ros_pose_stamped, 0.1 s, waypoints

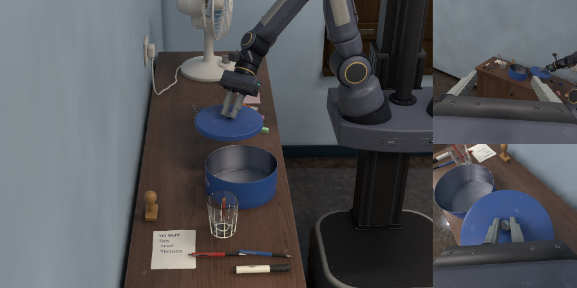R 222 -578 934, 60 -37 -71, -52 -86 0, 20. L 403 56 1147, 32 -94 -13, -94 -34 9, 110. Camera 2080 -631 1925, -86 1 -51, 1 100 -1
right_pose: {position: {x: 0.2220, y: -0.5781, z: 0.9337}, orientation: {x: 0.891, y: -0.248, z: 0.367, w: 0.103}}
right_gripper: {position: 0.0200}
left_pose: {position: {x: 0.4029, y: 0.0558, z: 1.1467}, orientation: {x: 0.632, y: -0.407, z: 0.518, w: 0.408}}
left_gripper: {position: 0.1100}

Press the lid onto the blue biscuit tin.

right_pose: {position: {x: 0.3271, y: -0.5634, z: 0.9505}, orientation: {x: 0.911, y: -0.155, z: 0.378, w: 0.065}}
right_gripper: {position: 0.0003}
left_pose: {position: {x: 0.4029, y: 0.0555, z: 1.1467}, orientation: {x: 0.632, y: -0.407, z: 0.518, w: 0.408}}
